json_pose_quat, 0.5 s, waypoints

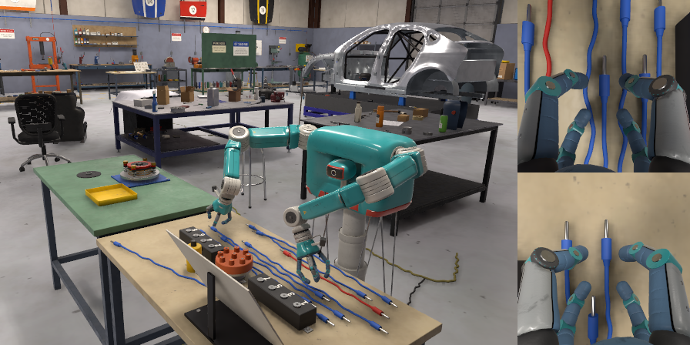R 479 -364 67, 0 -52 -85, -70 61 -37, 47, tips 0 -31 123, 30 0 123, 0 30 123, -30 0 123. L 473 253 65, -1 53 -85, 70 61 37, 47, tips 0 30 123, 30 0 123, 0 -30 123, -30 0 123. Base. Camera 1435 1182 803, -58 -76 -28, -80 60 2
{"right": {"position": [0.479, -0.364, 0.067], "rotation": [0.104, 0.366, -0.890, 0.250], "gripper": 0.047, "thumb": [0.000, -0.031, 0.123], "index": [0.030, 0.000, 0.123], "middle": [0.000, 0.030, 0.123], "ring": [-0.030, 0.000, 0.123]}, "left": {"position": [0.473, 0.253, 0.065], "rotation": [0.108, -0.364, -0.890, -0.253], "gripper": 0.047, "thumb": [0.000, 0.030, 0.123], "index": [0.030, 0.000, 0.123], "middle": [0.000, -0.030, 0.123], "ring": [-0.030, 0.000, 0.123]}, "base": [0.000, 0.000, 0.000]}

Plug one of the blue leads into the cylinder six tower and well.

{"right": {"position": [0.479, -0.370, 0.057], "rotation": [0.102, 0.366, -0.890, 0.251], "gripper": 0.041, "thumb": [0.000, -0.025, 0.123], "index": [0.025, 0.000, 0.123], "middle": [0.000, 0.025, 0.123], "ring": [-0.025, 0.000, 0.123]}, "left": {"position": [0.474, 0.257, 0.054], "rotation": [0.104, -0.366, -0.890, -0.250], "gripper": 0.042, "thumb": [0.000, 0.025, 0.123], "index": [0.025, 0.000, 0.123], "middle": [0.000, -0.025, 0.123], "ring": [-0.025, 0.000, 0.123]}}
